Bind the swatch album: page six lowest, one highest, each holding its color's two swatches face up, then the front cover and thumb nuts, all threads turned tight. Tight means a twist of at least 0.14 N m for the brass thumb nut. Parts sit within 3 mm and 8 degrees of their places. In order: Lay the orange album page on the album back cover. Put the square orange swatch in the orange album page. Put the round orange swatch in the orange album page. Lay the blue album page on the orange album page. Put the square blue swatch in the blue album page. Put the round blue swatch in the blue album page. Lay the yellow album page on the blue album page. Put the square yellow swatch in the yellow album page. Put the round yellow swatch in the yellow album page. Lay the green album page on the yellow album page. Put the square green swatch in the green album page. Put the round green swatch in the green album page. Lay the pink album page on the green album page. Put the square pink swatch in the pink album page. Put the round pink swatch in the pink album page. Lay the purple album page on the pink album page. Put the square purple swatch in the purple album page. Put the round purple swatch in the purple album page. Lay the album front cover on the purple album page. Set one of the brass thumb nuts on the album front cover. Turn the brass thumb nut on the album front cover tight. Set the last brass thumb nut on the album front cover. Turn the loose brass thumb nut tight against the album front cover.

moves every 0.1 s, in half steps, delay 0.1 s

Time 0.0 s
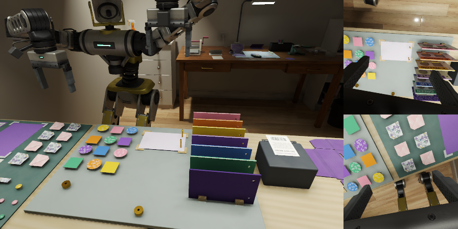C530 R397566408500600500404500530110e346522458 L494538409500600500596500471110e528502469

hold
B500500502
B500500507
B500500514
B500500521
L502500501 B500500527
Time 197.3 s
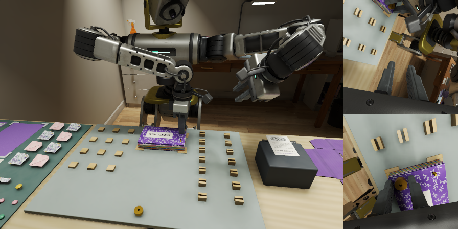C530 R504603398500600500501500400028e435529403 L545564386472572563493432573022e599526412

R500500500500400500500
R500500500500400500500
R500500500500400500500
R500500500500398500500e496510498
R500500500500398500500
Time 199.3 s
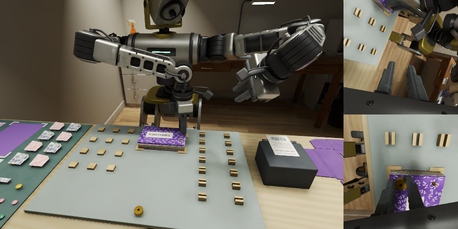C530 R505603398500600500485500401020e436528403 L545564386472572564493432573022e599526412

R500500500500600500500
R500500500500600500500
R500500500500600500500e506482505
R500500500500600500500
R500500500500602500500
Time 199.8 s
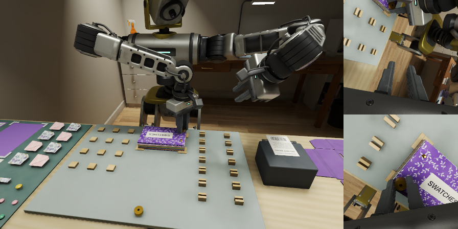C530 R505603398500600500411500455020e437523404 L545564386472572564493432573022e599526412

R500500500500600500500e510480507
R500500500500600500500
R500500500500602500500e511476510
R500500500500602500500
R500500500500600500500
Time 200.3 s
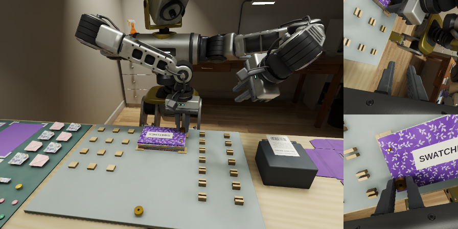C530 R504603398500600500411500547022e440518407 L545564386472572564493432573022e599526412

R500500500500594500500e515476511
R500500500500560500500
R500500500
hold
hold
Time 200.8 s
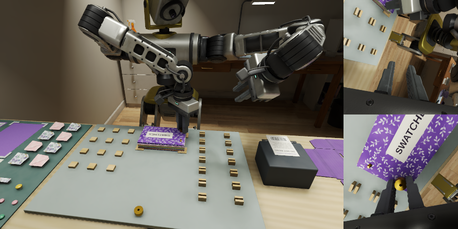C530 R504603398500600500440500580020e442514408 L545564386472572563493432573022e599526412

R500500500500538500500
R500500500500568500500
R500500500500550500500
hold
R500500500500504500500
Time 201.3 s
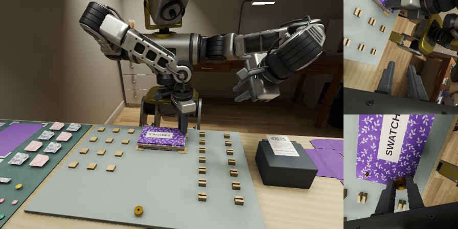C530 R504603398500600500469500595020e443513409 L545564386472572564493432573022e599526412

hold
R500500500500502500510
R500500500500500500508
R500500500500492500500
R500500500500462500500
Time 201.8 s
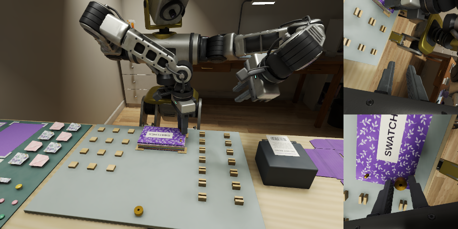C530 R505603398500600500463500593028e443513409 L545564386472572564493432573022e599526412

R500500500500430500500e493514492
R500500500500416500500
R500500500500412500500
R500500500500412500500
R500500500500414500500e492516494
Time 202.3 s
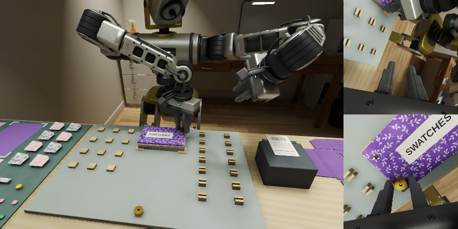C530 R505603398500600500411500546028e439518406 L545564386472572564493432573022e599526412

R500500500500414500500
R500500500500420500481
R500500500500452500500
R500500500500492500500
R500500500500534500500
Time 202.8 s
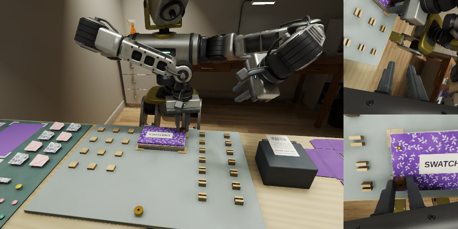C530 R504603398500600500400500495021e438522405 L545564386472572564493432573022e599526412

R500500500500564500500e510482507
R500500500500578500500
R500500500500580500500
R500500500500578500500
R500500500500576500500e514480509
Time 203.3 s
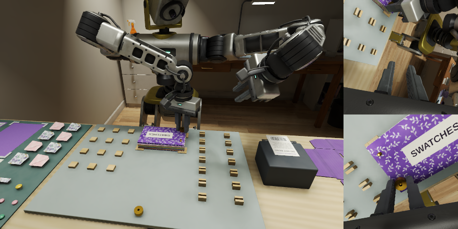C530 R504603398500600500424500565022e440517407 L545564386472572564493432573022e599526412

R500500500500548500500
R500500500
hold
hold
R500500500500538500500
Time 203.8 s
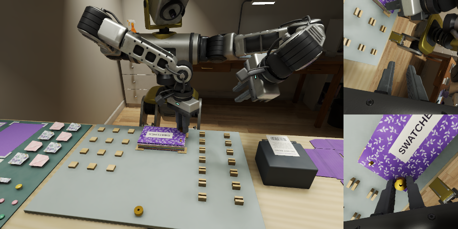C530 R504603398500600500434500575021e441515408 L545564386472572564493432573022e599526412

R500500500500568500500
R500500500500548500500
R500500500500516500500
hold
hold
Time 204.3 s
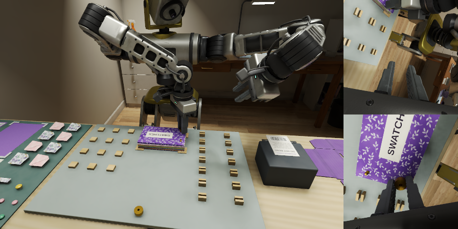C530 R505603398500600500461500592020e442514409 L545564386472572564493432573022e599526412

R500500500500502500514
hold
hold
hold
R500494500
R500480500
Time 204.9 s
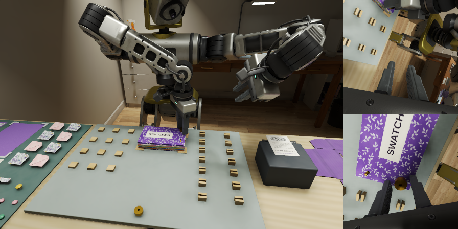C530 R505603398500600500462500592034e442513409 L545564386472572564493432573022e599526412

R497464501500496500500e491478509
R491448500500488500500
R471440501500478500540
R441440503500468500540
R417450502500464500540
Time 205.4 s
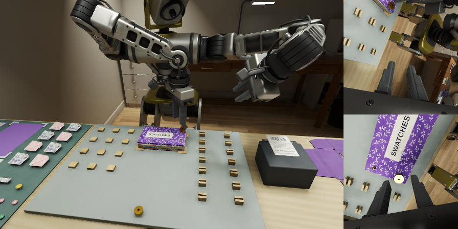C530 R495588399500600500445501583077e432507411 L545564386471572564493432573022e599526412

R402464502500464500540e401484522
R396476504502462501533e399492527
R396480504502462501500
R396480504499462502500
R396478504499462502500
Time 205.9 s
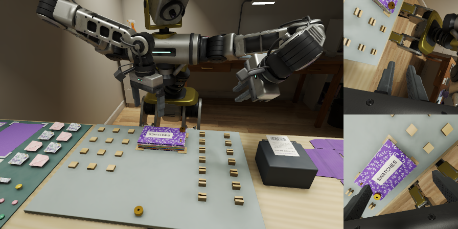C530 R469581400501600500421501561110e403505420 L545564386471572564493432573022e599526412

R401478504502462501500
R405482504502464501500e420516552
R421486502499468502500
R444488502499474502500
R467492500501484503500
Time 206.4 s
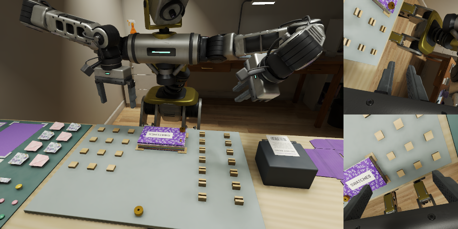C530 R447577401501600499406501533110e383510433 L545564386471572563493432573022e599526412

R487498500
R498500499500498500500
hold
R502500501
B499500495
B497500482
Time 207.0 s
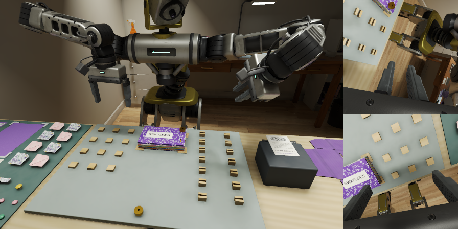C530 R445576401500600500405500530110e381511434 L545564386472572564493432573022e599526412

L498500499 B494500464
R497500501500502500500 B491500449
B490501442
B490501444
B492500453
